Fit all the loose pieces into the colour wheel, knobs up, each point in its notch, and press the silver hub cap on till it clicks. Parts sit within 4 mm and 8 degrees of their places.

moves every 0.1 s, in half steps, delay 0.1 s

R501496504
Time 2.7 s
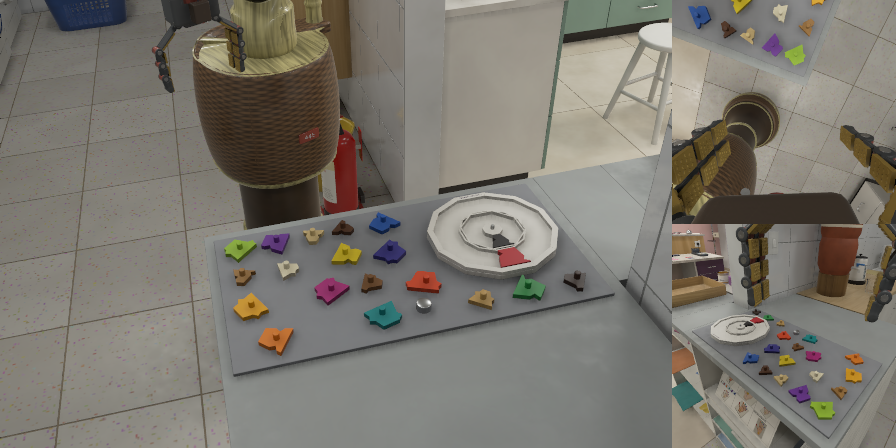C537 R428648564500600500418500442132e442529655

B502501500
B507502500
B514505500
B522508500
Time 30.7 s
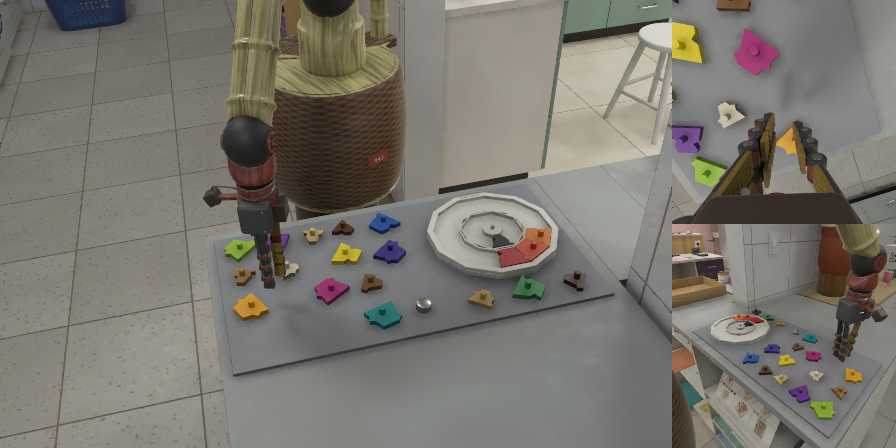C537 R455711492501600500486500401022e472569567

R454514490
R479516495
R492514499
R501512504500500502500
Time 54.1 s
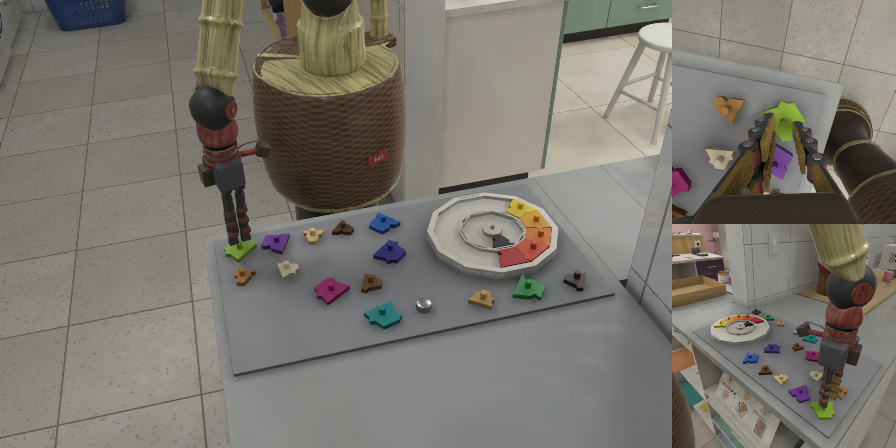C537 R437716533500600500456500590022e460559585

hold
hold
hold
R500502502
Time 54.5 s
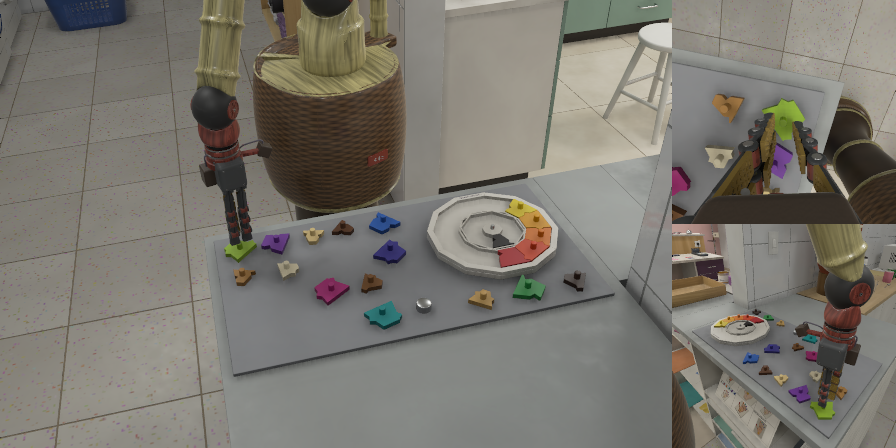C537 R438716534500600500456500590022e460559585

R500510502
R502520502
R502524502500500502484
R500518502
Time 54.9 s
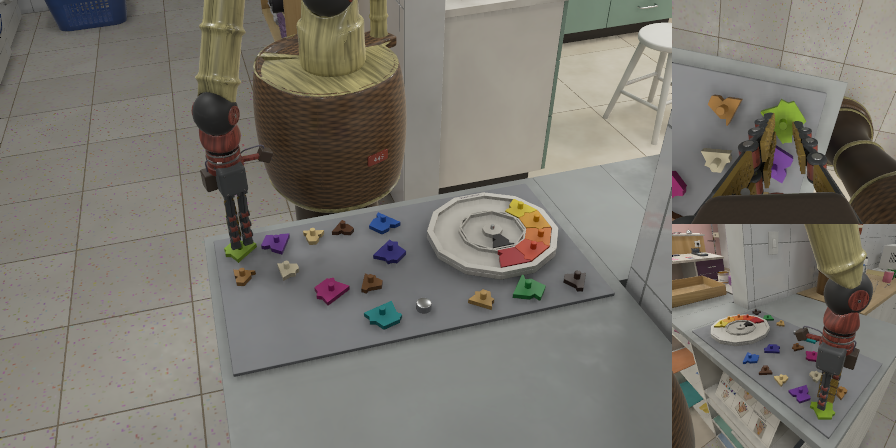C537 R438720534500600500456500590022e459561584

R500510502
hold
R501498504
hold
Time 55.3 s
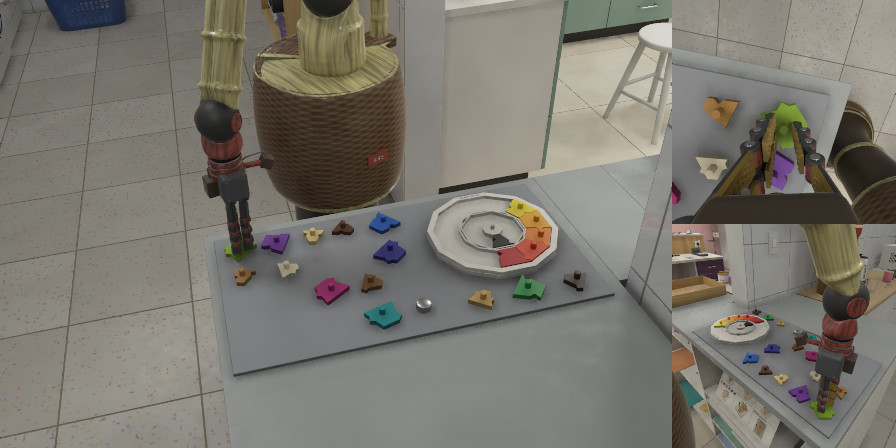C537 R438722533500600500456499590017e459563582

hold
hold
hold
R500486502500500500496
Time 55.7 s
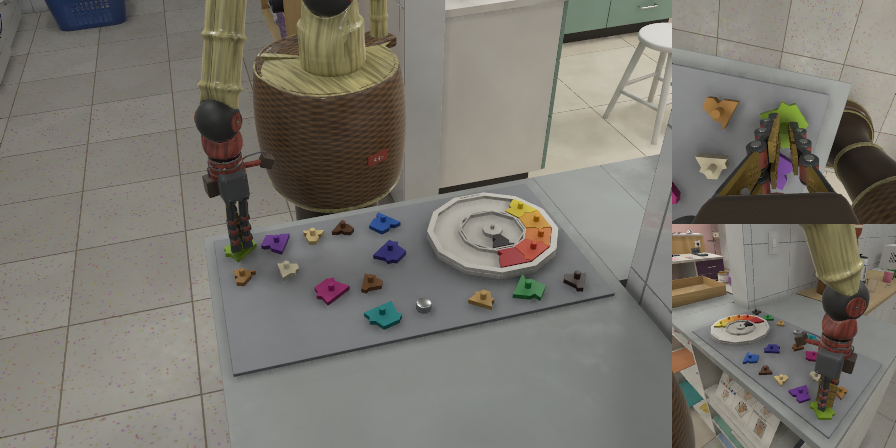C537 R438722534500600500456499590010e459563582

R500472502
R506446503498498500500
R517430506500494500500
R539438509500484500500
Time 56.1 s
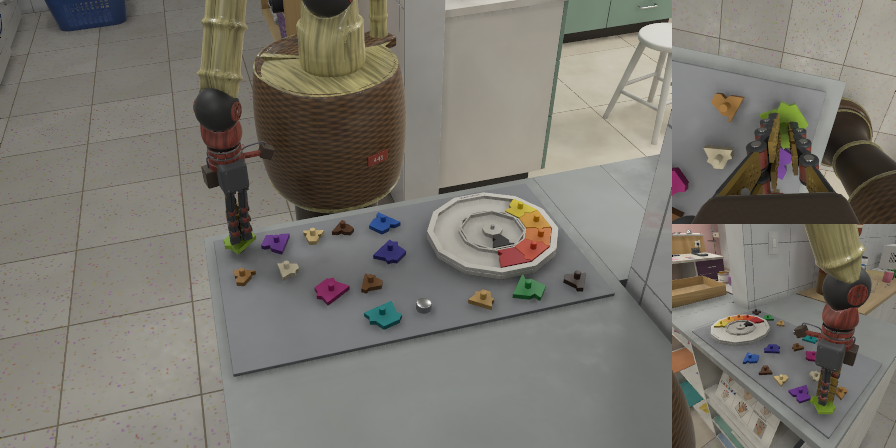C537 R439715534499600499455500589010e461559585

R568462516502472498500
R601482521502460498500
R622492523500452500500
R634498525500448500500
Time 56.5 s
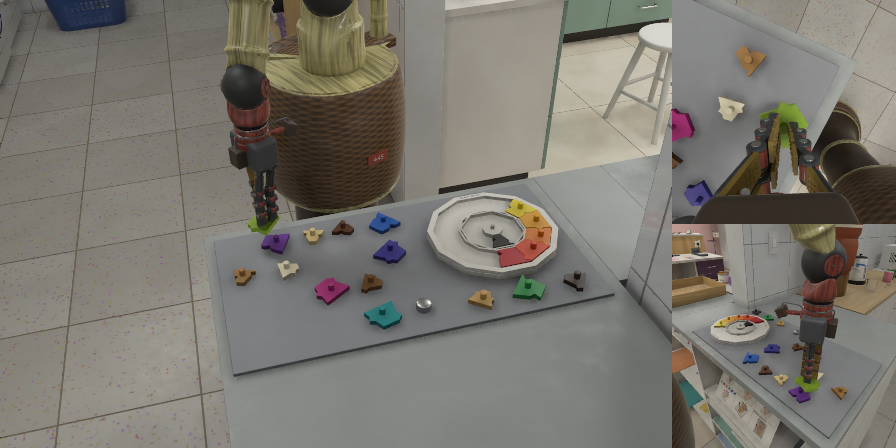C537 R455708537499600500436499577010e470552591

R639498529500446498500
R639496529499446496500
R637498529501446496500
R637498529501444496500
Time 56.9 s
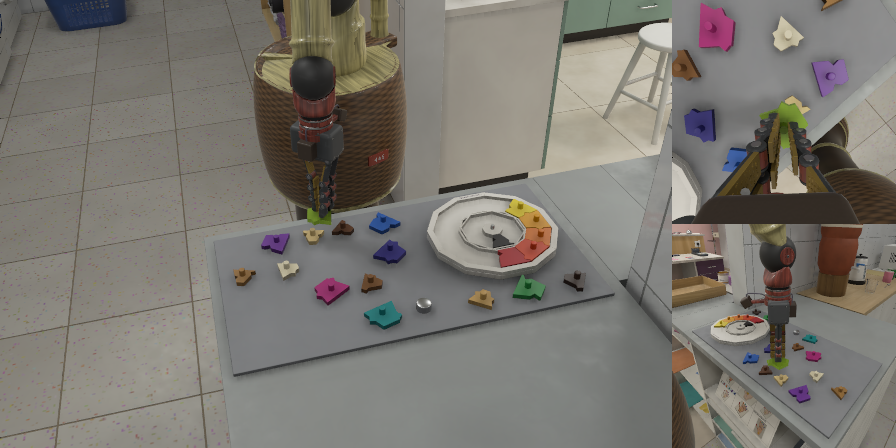C537 R484708542498600499411499546010e485549594

R639498529501444496500
R641496529499446496500
R641496529500446498500
R639498529502446498500
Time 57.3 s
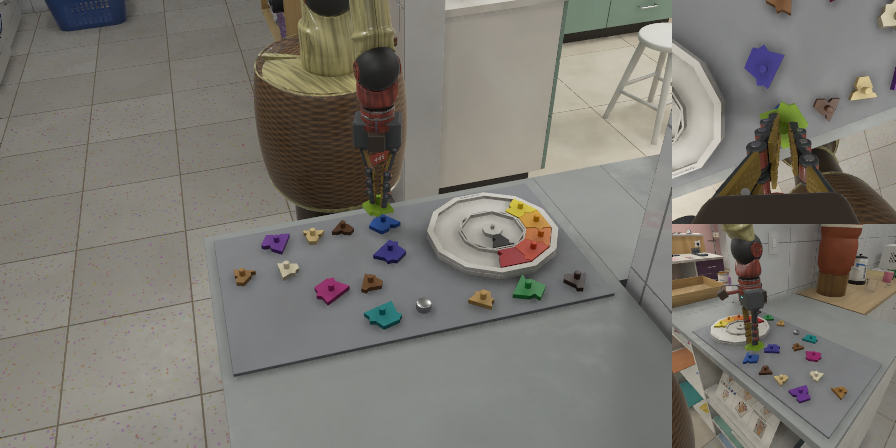C537 R513708547499600499400499507010e500548597

R639498529501446496500
R638498527501444496500
R638496527501444496500
R634498527501446496500
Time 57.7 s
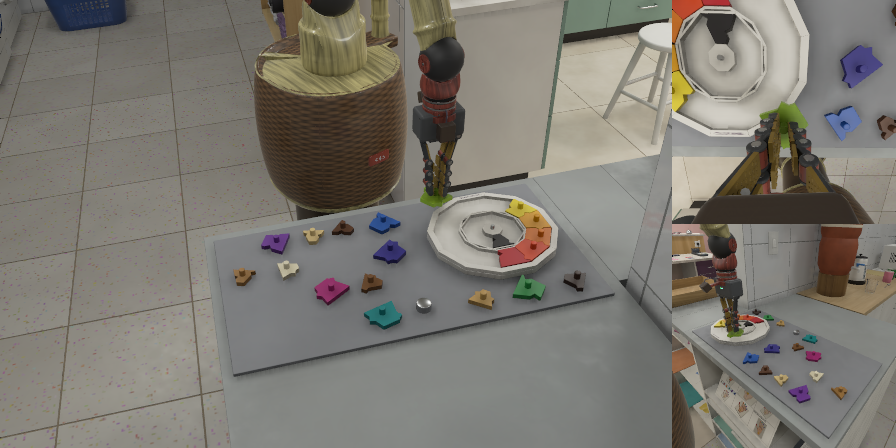C537 R543708553498600500406498467010e515549600

R628498526501450496500
R610500522502456498500
R585502518500466498500
R550510510499478496500
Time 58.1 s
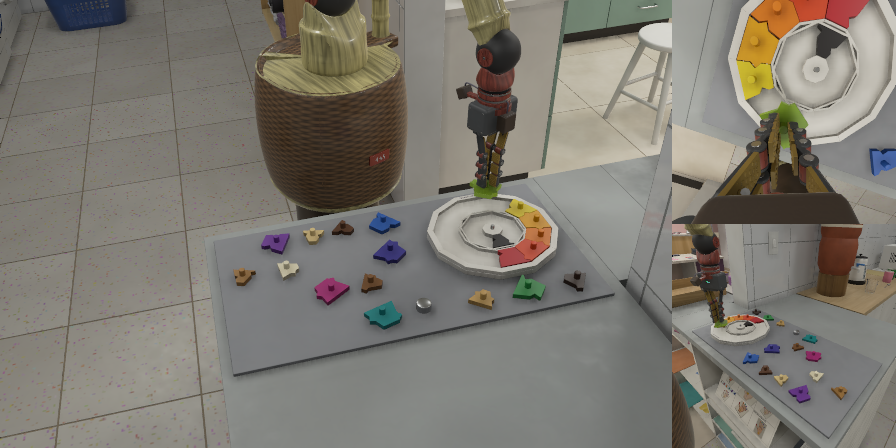C537 R568708558498600500422499437010e529552602

R523518505501490496500
R506522501502496498500
R500520500
R498514500
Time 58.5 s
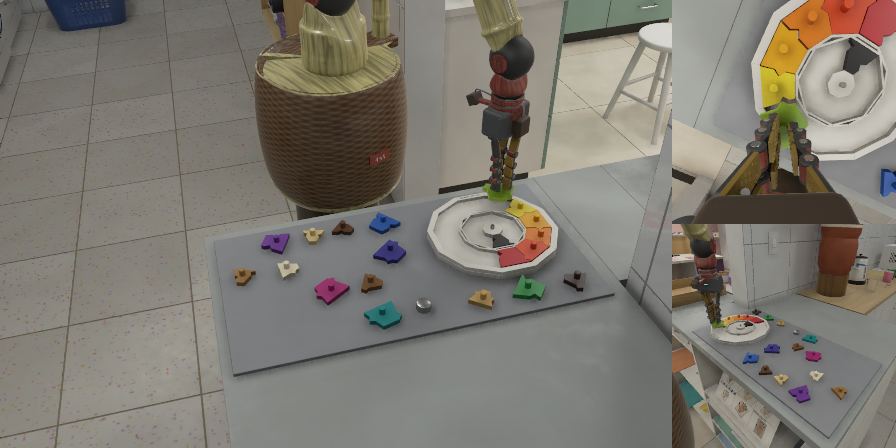C537 R573713559500600500427500431010e534556601

R498506500
hold
hold
hold
hold
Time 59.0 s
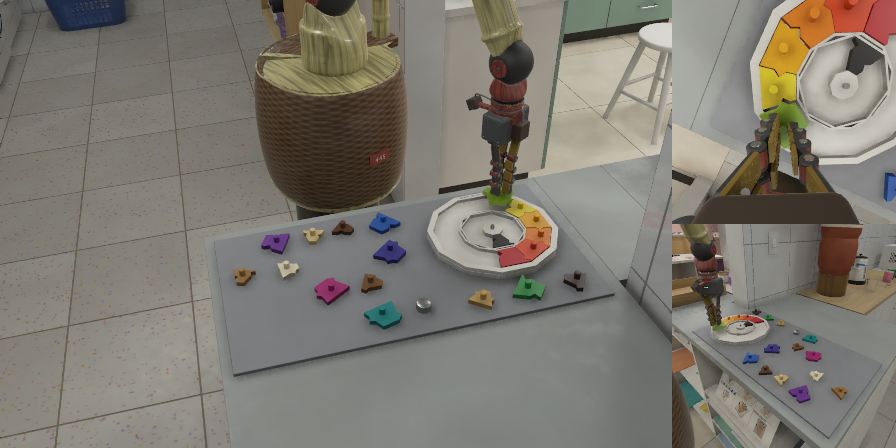C537 R573714559500600500427500431010e535557600

hold
R496498499
R494496499
hold
R496496501
hold
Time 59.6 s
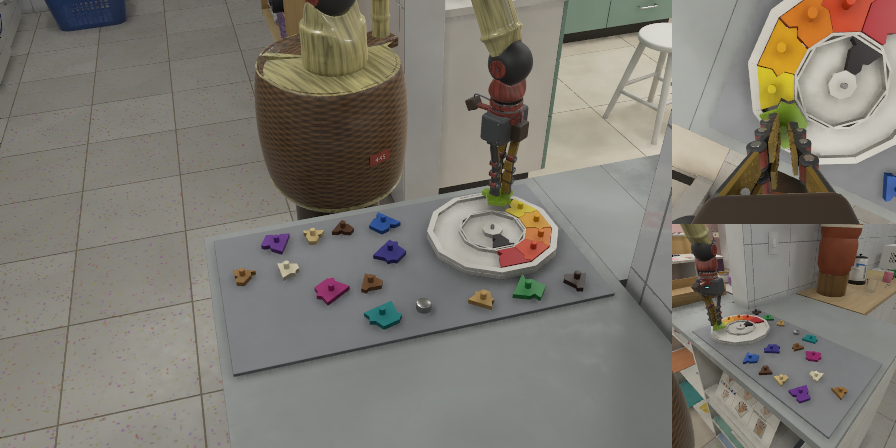C537 R573714559500600500427500432010e535557600

R498498500
R498500500500502500500
R498502500500504500500
R498504500
R498504500500502498500
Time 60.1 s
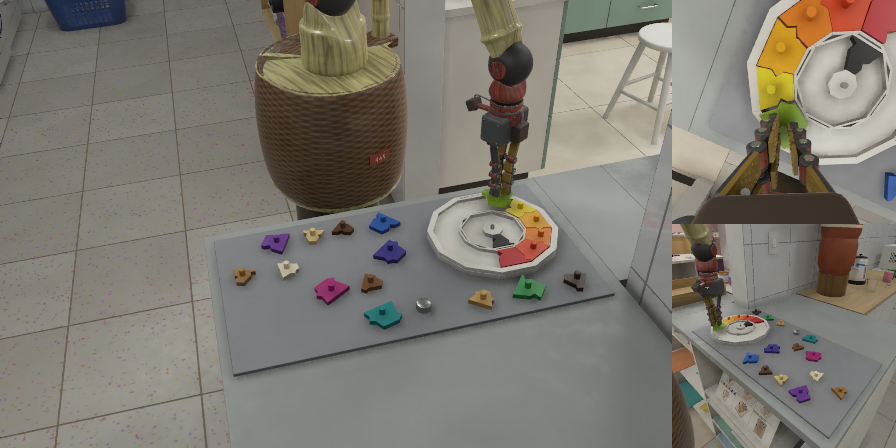C537 R573715558500600500426500433010e535558600

R496506501
R496506501
R498506500
R498506500
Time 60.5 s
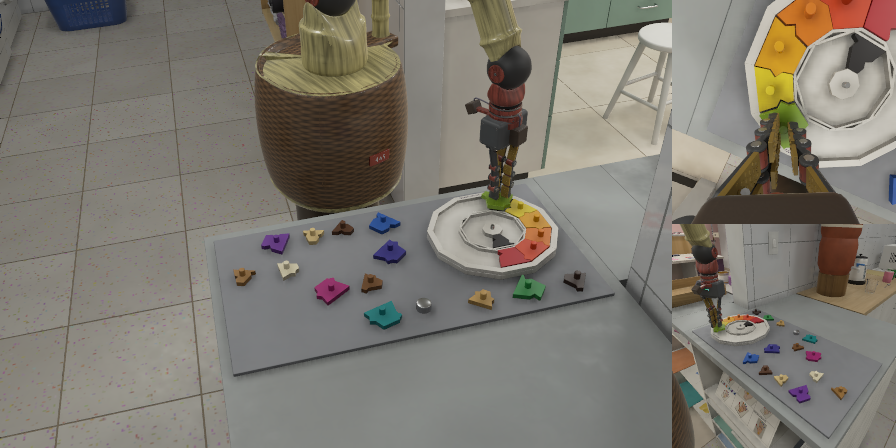C537 R573717558500600500426500433010e536559599

R498506502
R496504501
R496502501
hold
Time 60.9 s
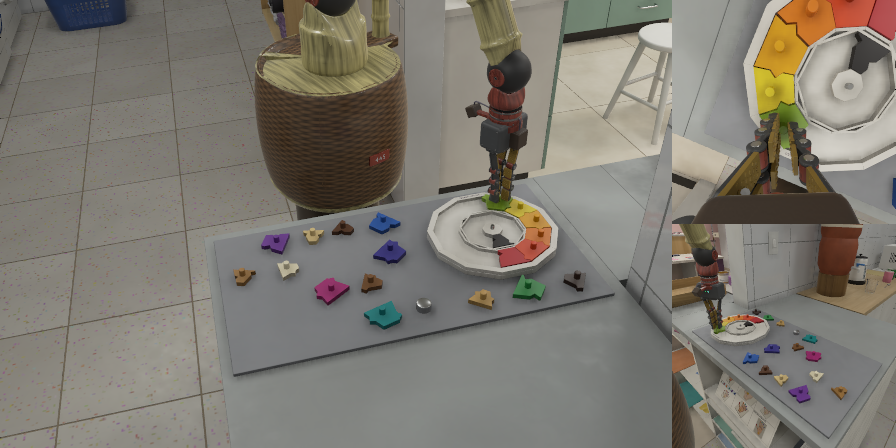C537 R573719558500600500426500433010e536560598

hold
R498496500500500500514
R498496500500500500512
hold
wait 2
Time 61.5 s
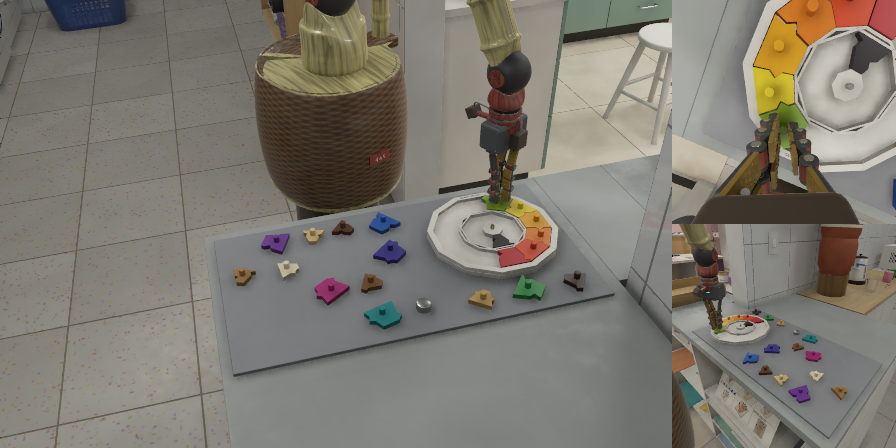C537 R573719558500600500426500433011e537560598

hold
hold
hold
R498490502
R498482500
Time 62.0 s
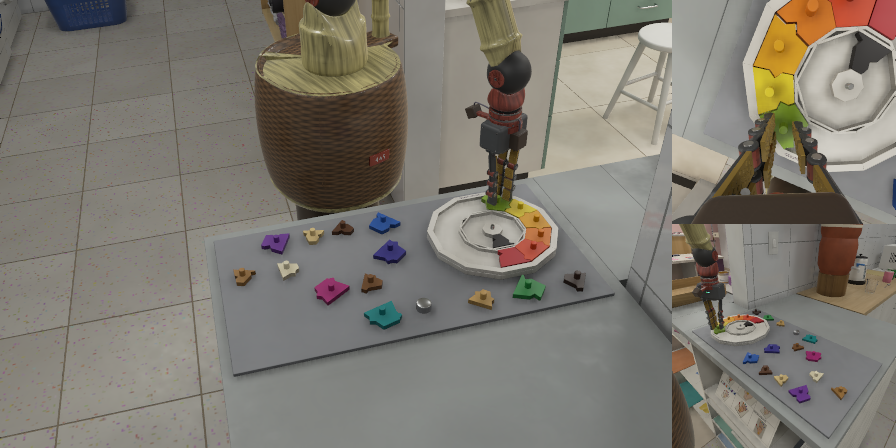C537 R573719558500600500426500433022e537560598

R498466496
R496456486
R497462462
R498476438500502500500
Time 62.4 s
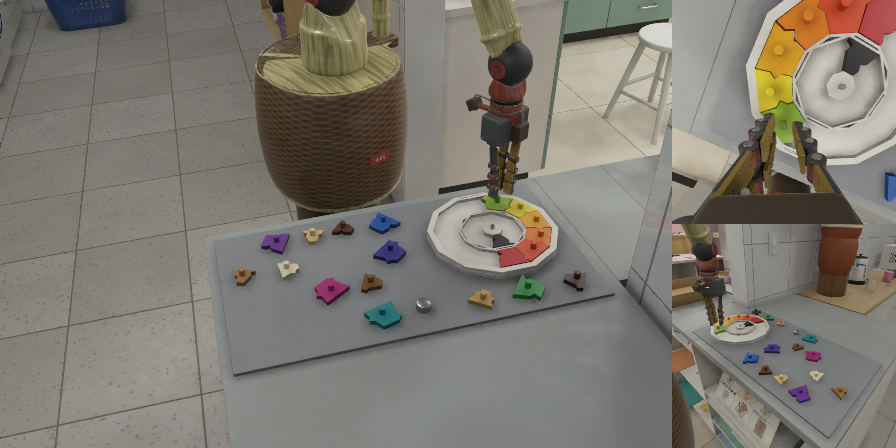C537 R573713557500600500426500433022e534557600

R500488407
R502496387500502500500
R503498377500504500500
R501496377
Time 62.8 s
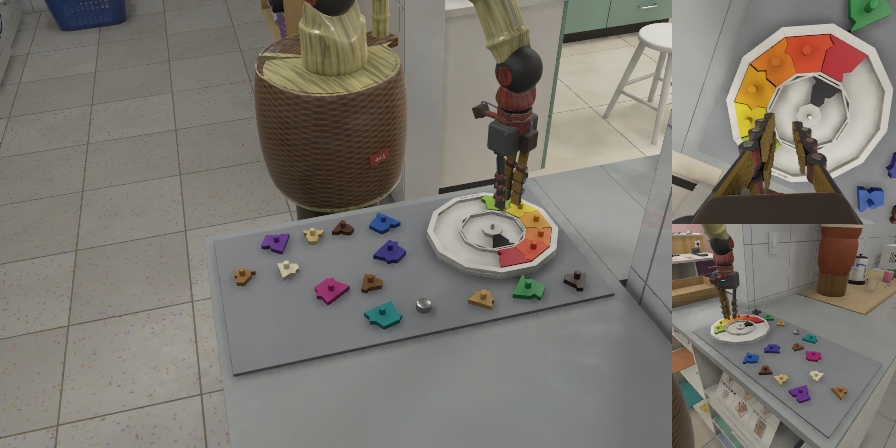C537 R574710539500600500425501434022e533560592

R501494377498502500500
R501496379496502501500
R502498385
R501502399498502500500
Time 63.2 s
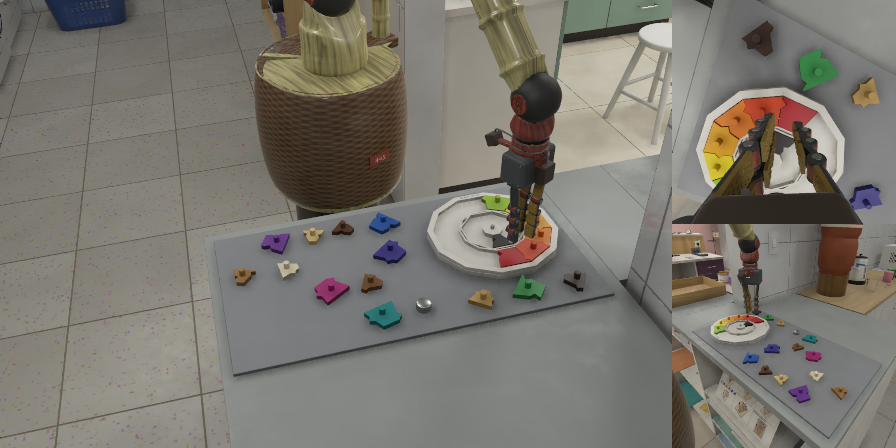C537 R575710512500600501423500436022e533571578

R501508425
R498516454498502498500
R499518480
R499514496
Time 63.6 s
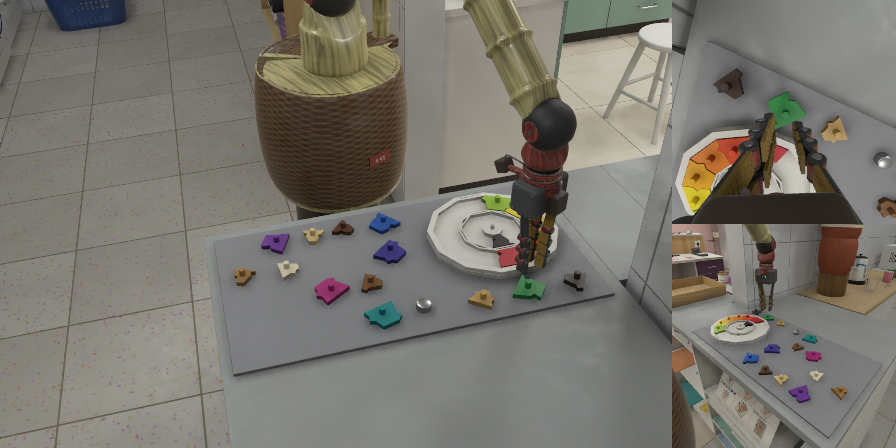C537 R575713495500600501423500437022e534581569

R498510502
hold
R498500500
hold
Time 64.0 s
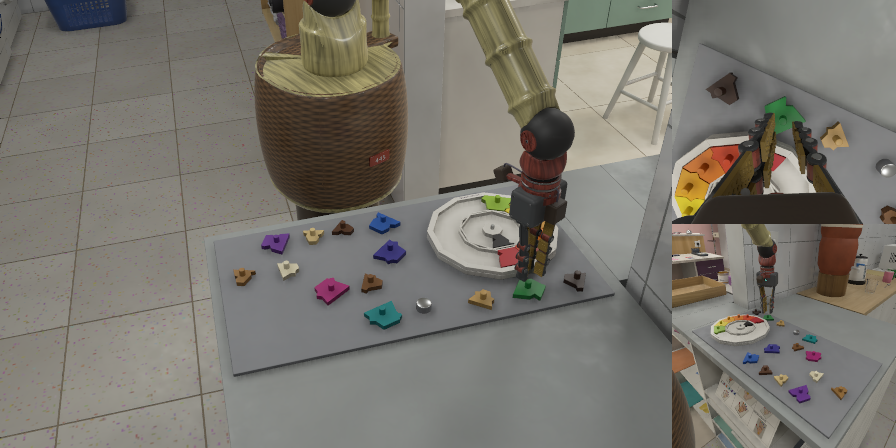C537 R575716494500600500422500437022e534583568

R498498502
hold
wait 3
R501496504
hold
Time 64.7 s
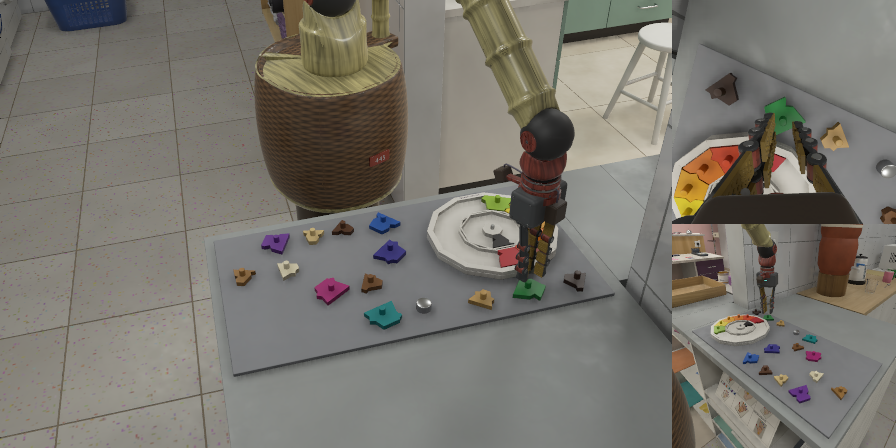C537 R575716494500600500422500437022e534583568

hold
hold
R498502500
R498510500
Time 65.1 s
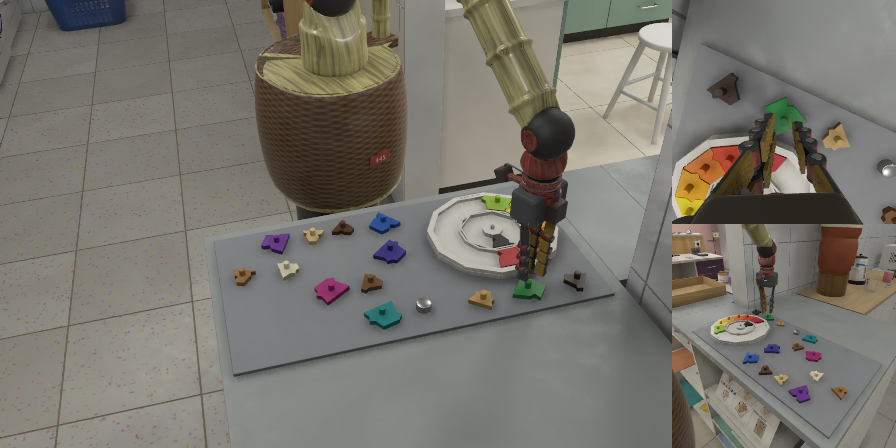C537 R575716494500600500422500437022e534583568

R498520502
R498524502500500500485
R498520500
R498512500
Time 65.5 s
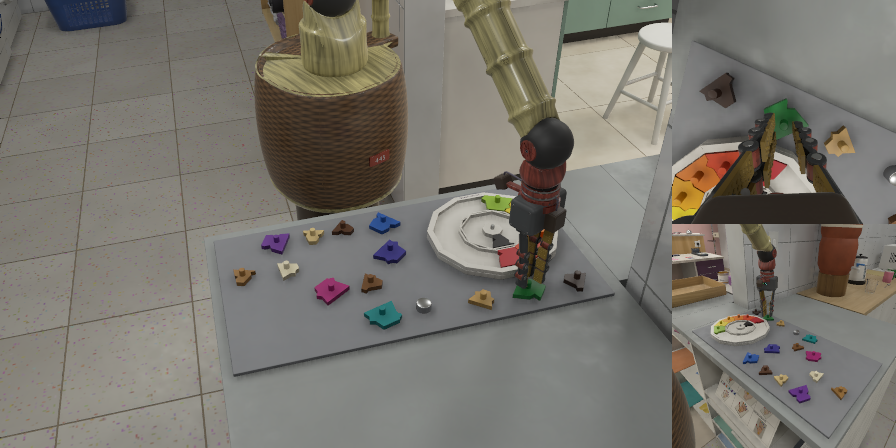C537 R575721494500600500422500437022e535585567

hold
hold
hold
hold
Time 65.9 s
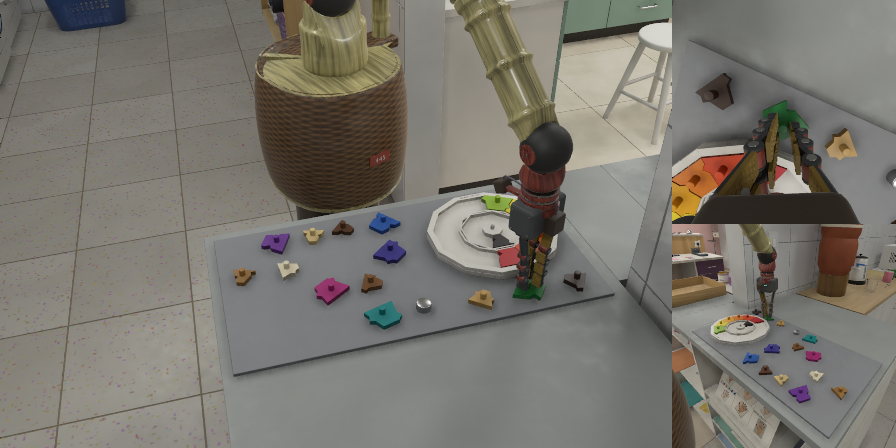C537 R575722494500600500422500437011e535587566

hold
hold
R498486502498500500496
R498472502
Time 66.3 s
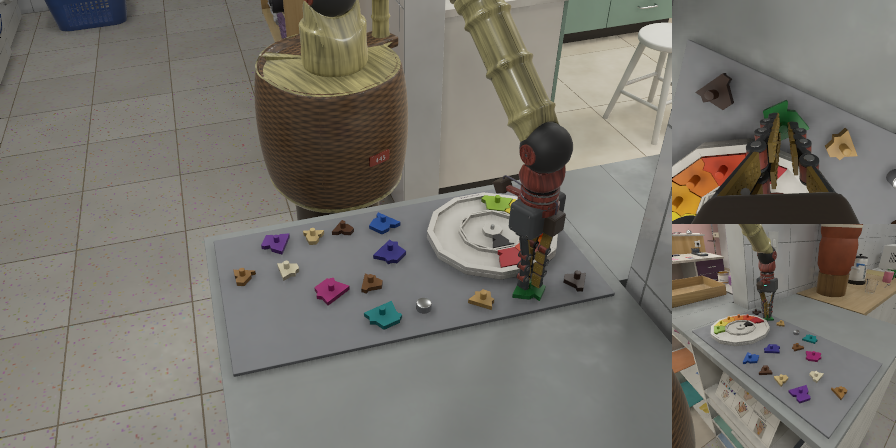C537 R575722494500600500422500437010e535587566

R497446506500502500500
R496430515502506500500
R492438535500514500500
R485462560500522500500
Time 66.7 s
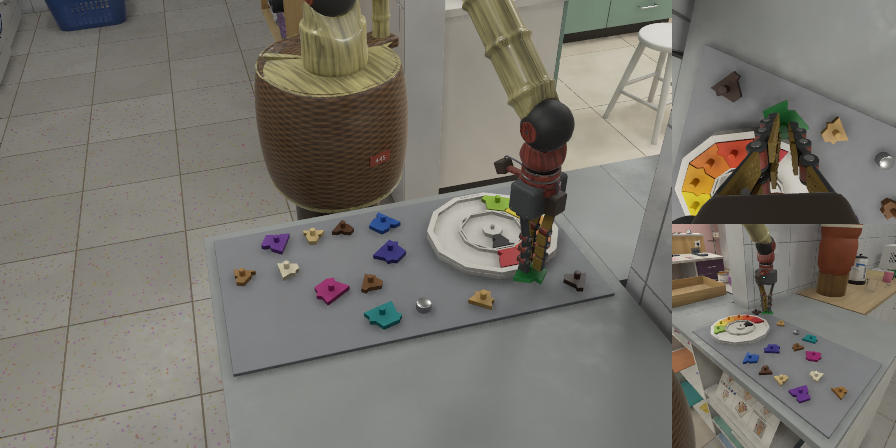C537 R575711496500600499420500439010e534580569

R481482587502530500500
R479490601502538500500
R474496612502542502500
R472496616502542502500
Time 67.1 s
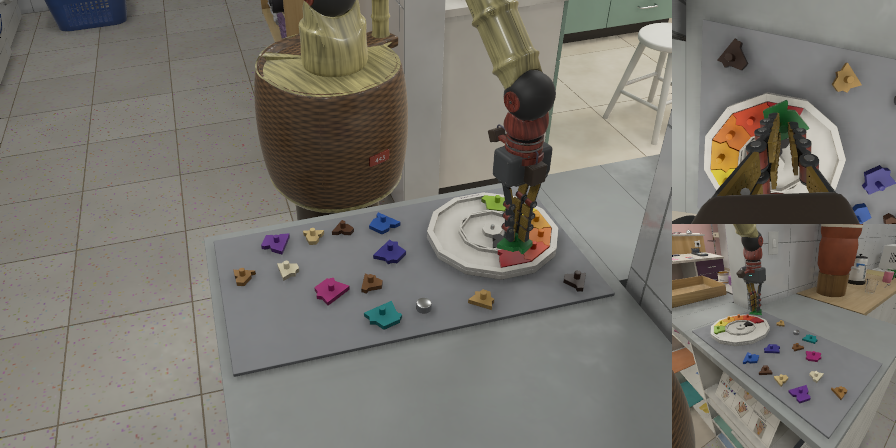C537 R571708515500600499408500460010e531568580

R473496618502542500500
R472498616502544500500
R474498614502544500500
R475498608502540500500
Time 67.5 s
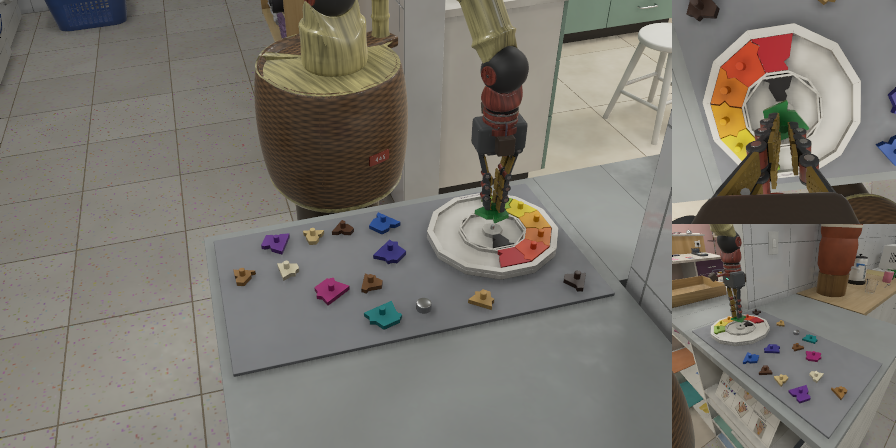C537 R565708540500600499400500492010e528558593

R477500592502534500500
R483502571502526500500
R489510544502516500500
R493518521502508500500
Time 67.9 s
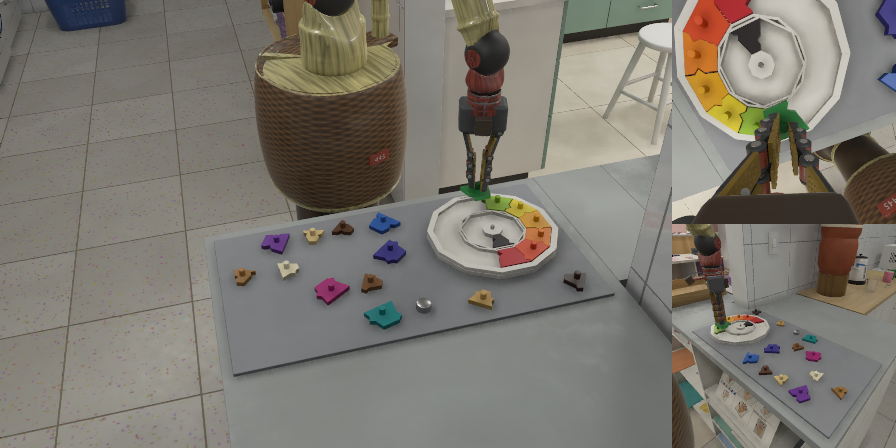C537 R562709558500600499401500514010e526552602

R495522507
R496520501
R496512501
R496504502
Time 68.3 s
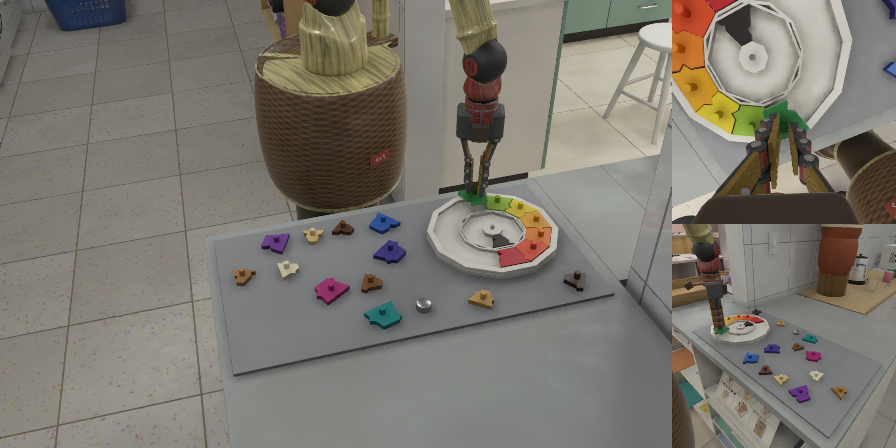C537 R561714559500600500401500516010e528554601

hold
R498498500
hold
hold
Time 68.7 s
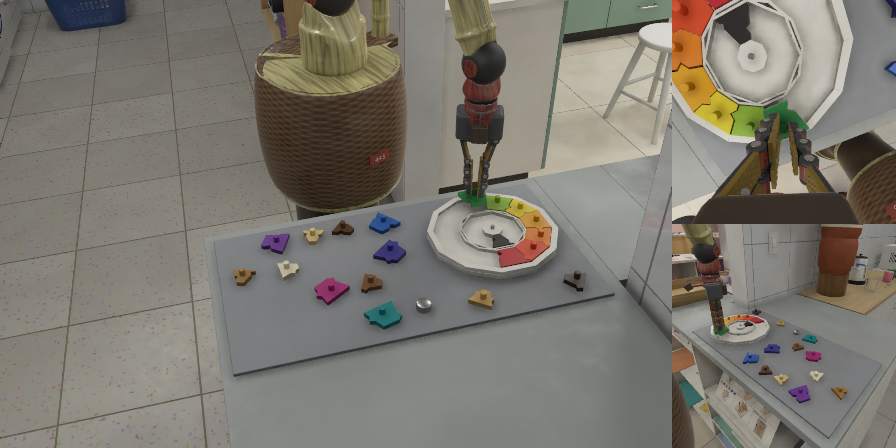C537 R561714560500600500401500516010e528555601

hold
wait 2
R496496499
hold
hold
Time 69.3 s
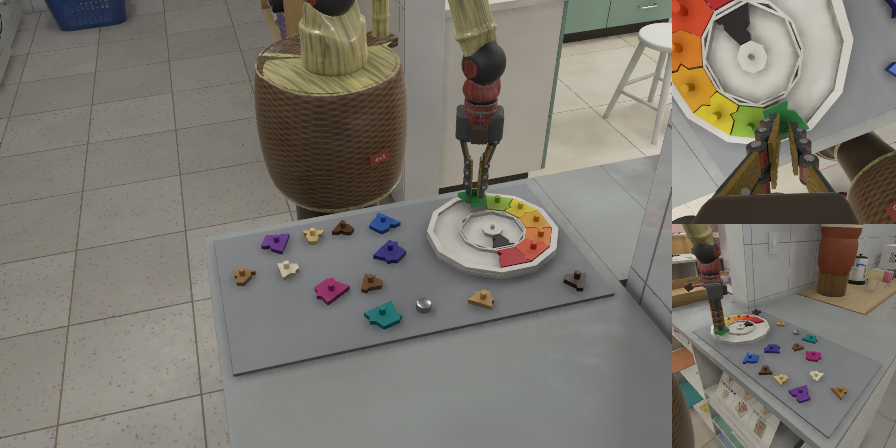C537 R561714559500600500401500516010e528555601

hold
R498498502
R498500502
R498504500500498500500
R498506500
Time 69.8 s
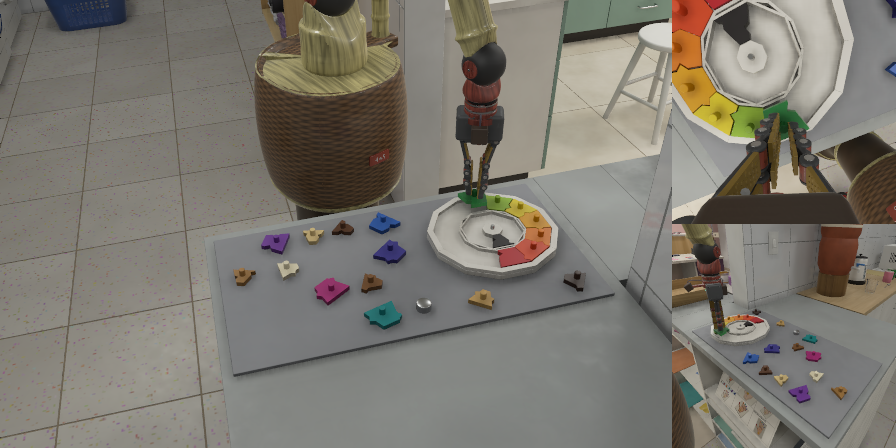C537 R561715559500600500401500516010e528555601

R498506500
R498504500
R498506500
R496506501
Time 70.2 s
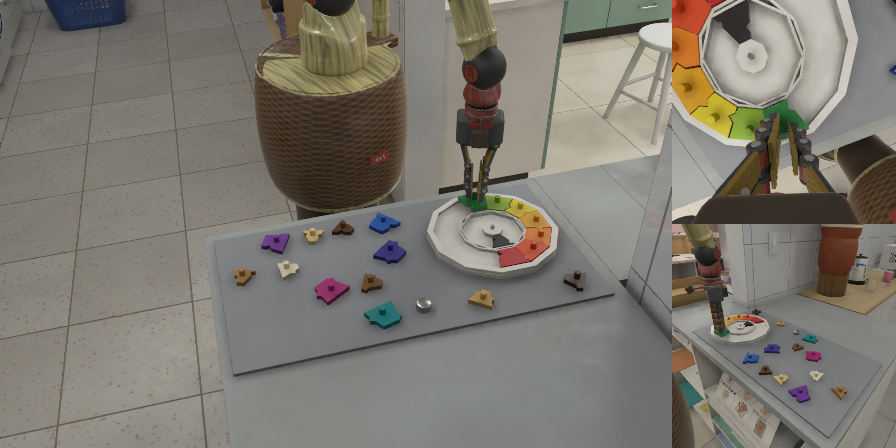C537 R561717559500600500401500516010e529556599

R496506501
R496506501
R498504502
R498500502
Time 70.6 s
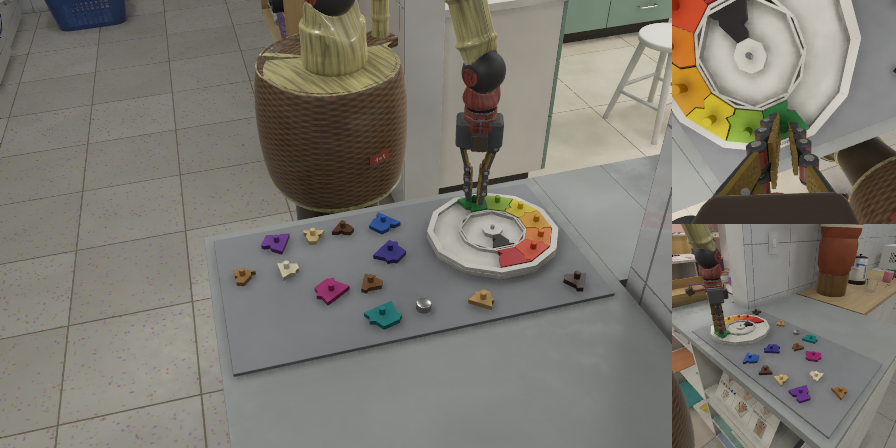C537 R561719559500600500401500516010e530557598

hold
hold
R496498501500500500515
R496498501500500500512
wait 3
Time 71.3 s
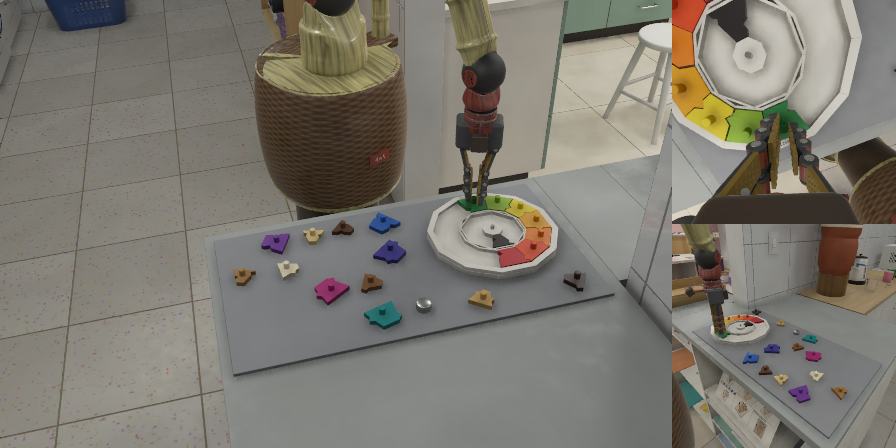C537 R561719559500600500401500516011e530558598

R498496500
hold
hold
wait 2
R498490500
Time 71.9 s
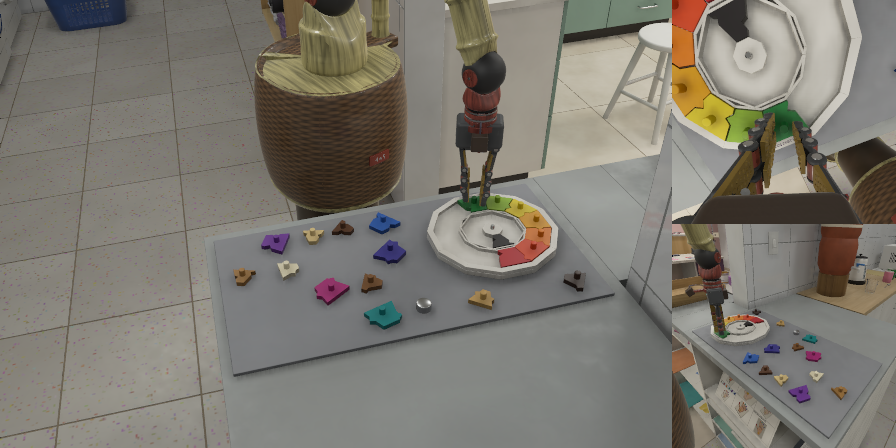C537 R561719559500600500401500516022e530558598

R496482501
R494466497500502500500
R489458489500504500500
R476462467500508500500
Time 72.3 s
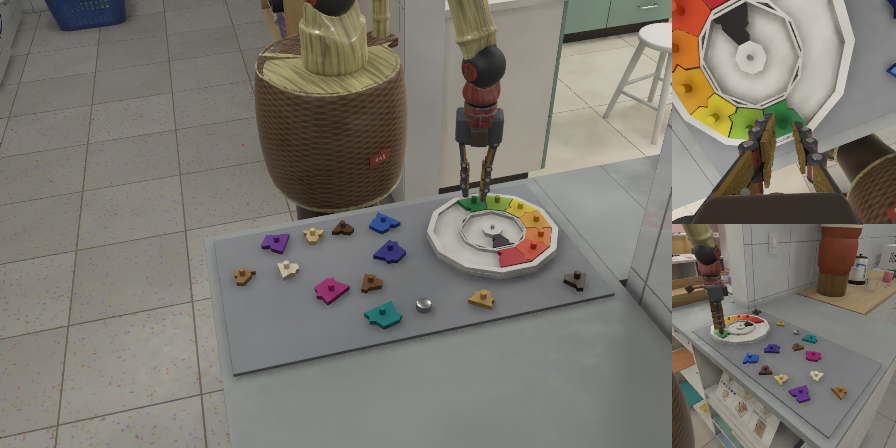C537 R561714559500600500401500516022e529556600

R461476444502514500500
R444488420502520500500
R431494404500524500500
R426496396498526500500
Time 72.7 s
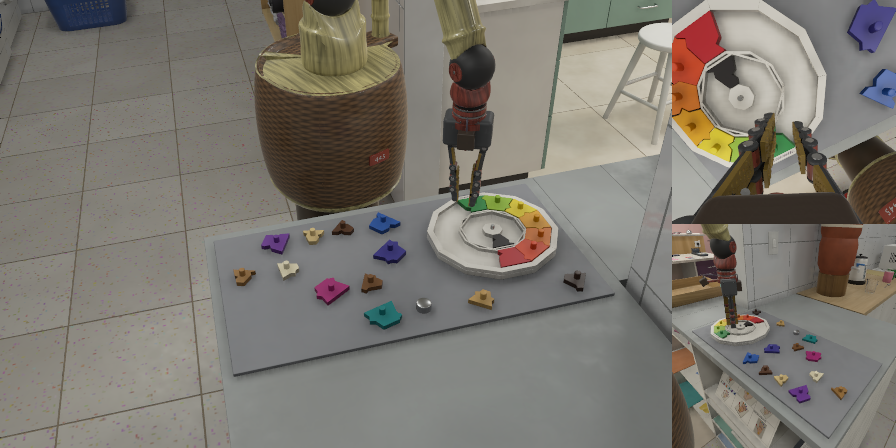C537 R552710545500600501404500528022e522554596

R424496395498528500500
R422498395498528502500
R422498395498528502500
R424496393498528502500
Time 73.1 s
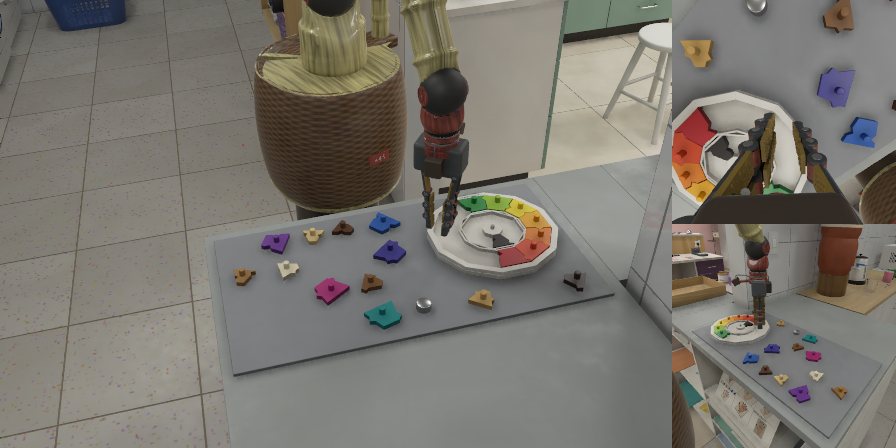C537 R536710523500600501412500547022e514558585

R424496393498528500500
R424496393498526500500
R426498396498526502500
R431498404498526502500
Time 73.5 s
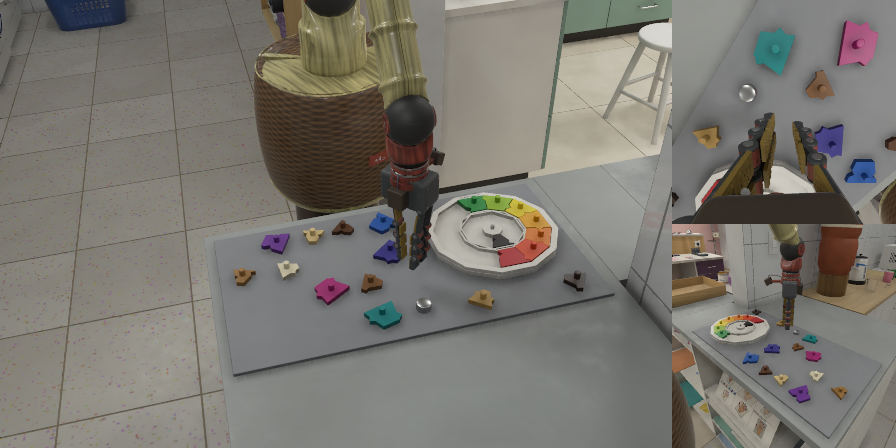C537 R520710499501600501423500563022e505566573

R441502415498524502500
R456508437496516502500
R473514461496510501500
R488516485
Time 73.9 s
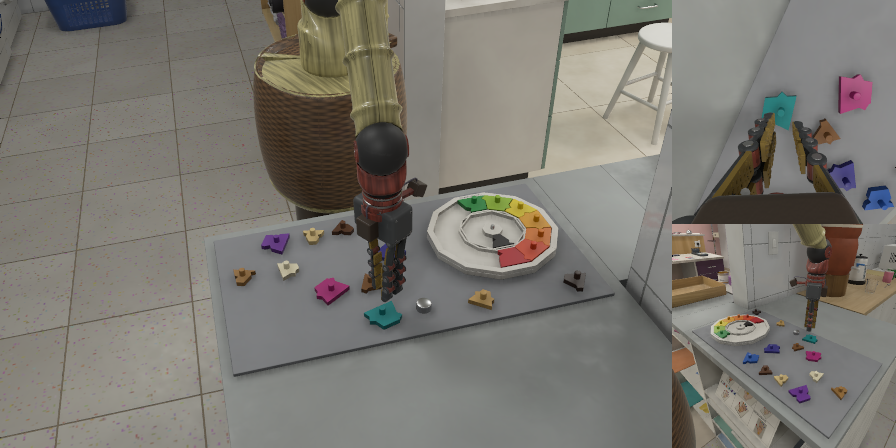C537 R508712483500600501433499574022e499575563

R498514496
R500510502498500502500
R502506502
R502500502
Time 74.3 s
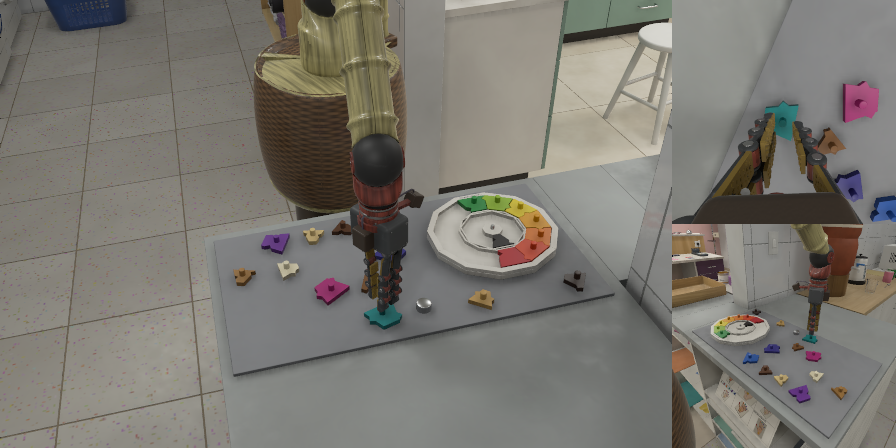C537 R507716481500600500434499575022e498578561

hold
hold
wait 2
R502496504
R503496506
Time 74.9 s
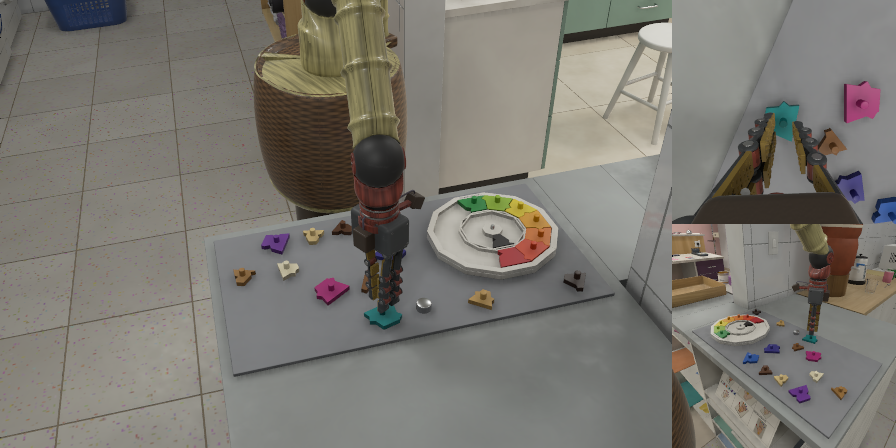C537 R507716481500600500434500575022e499578561

R503496506
hold
hold
hold
R500502502
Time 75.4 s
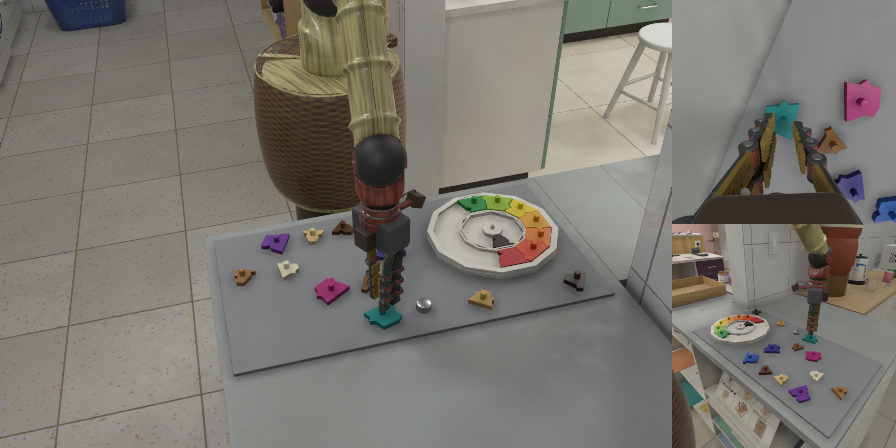C537 R508716481500600500434500575022e499578561

R500510502
R501518504
R501524504500500500484
R501520504
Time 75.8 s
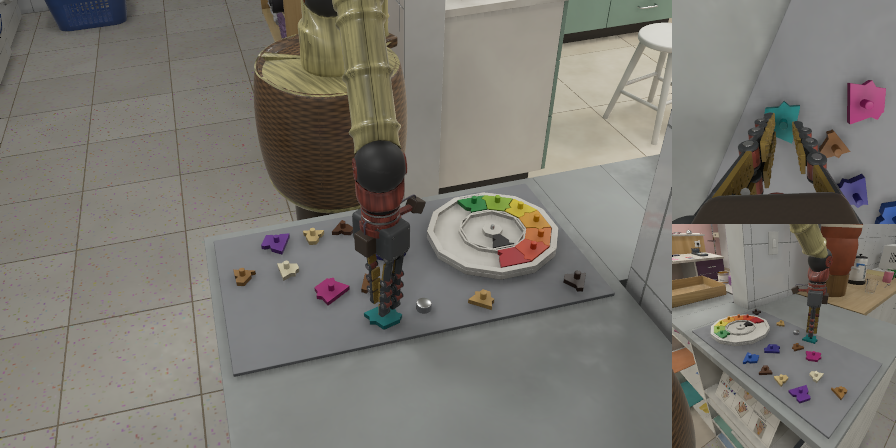C537 R508719481500600500434500575022e499580560

R500512502
R500502502
hold
hold
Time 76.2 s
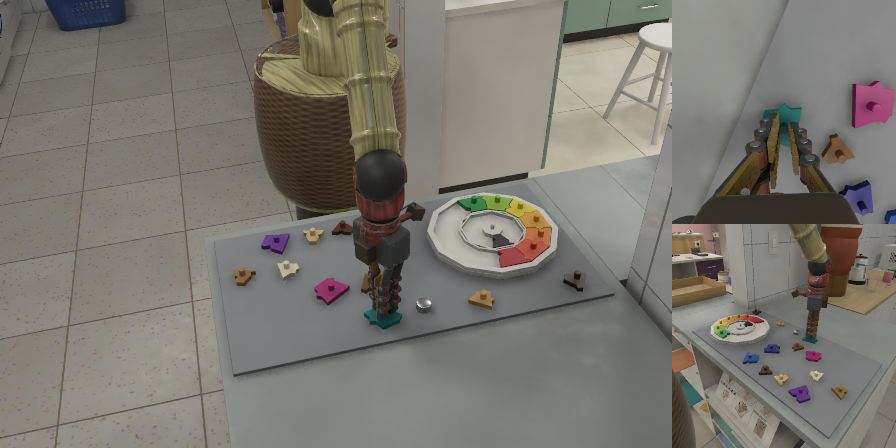C537 R508722481500600500434499575011e499582558

hold
R500496502500500500496
hold
hold
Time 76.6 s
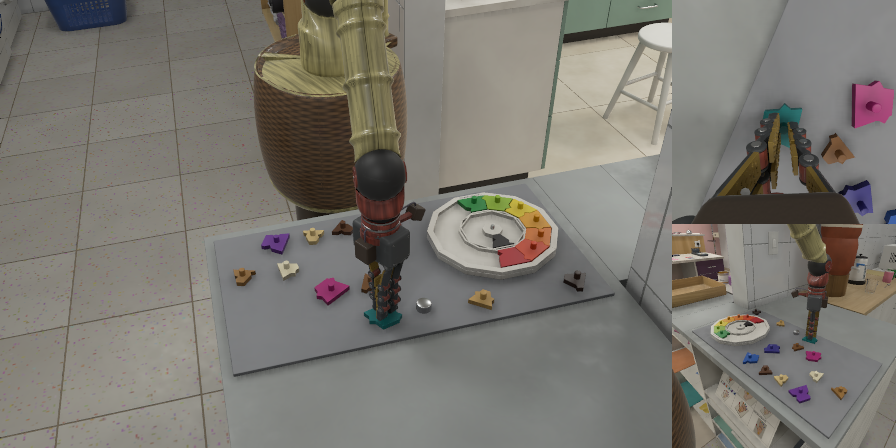C537 R508722481500600501434499575010e499582558

R501484504
R501470504
R503446508
R508430515
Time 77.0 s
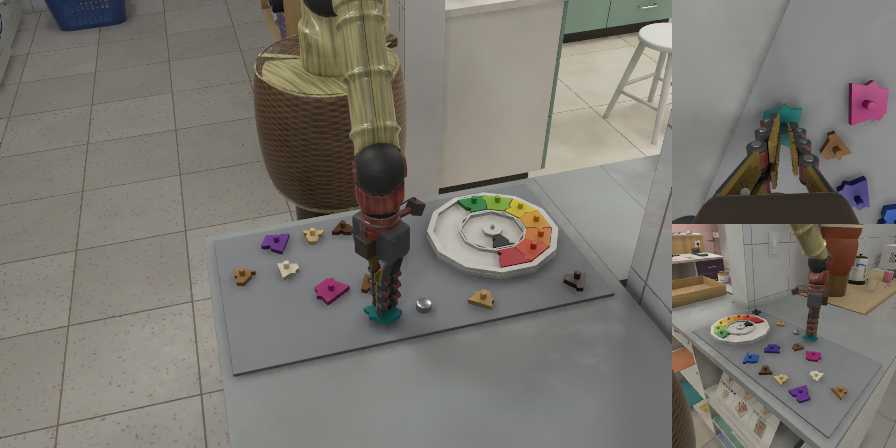C537 R508719482500600500434500575010e499580559

R518436534500496500500
R531460557500494500500
R546484579500492500500
R556492596502490500500
